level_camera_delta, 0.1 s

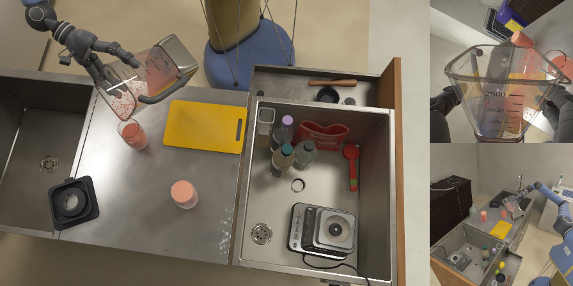R -306 885 508, 77 42 -47, -51 86 -8, 126, tips 0 -73 177, 15 76 178, -15 74 178. Camera 2041, -6 94 33, 100 6 0

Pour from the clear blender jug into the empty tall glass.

R498479486497502505485t500531500i500467502m500468502
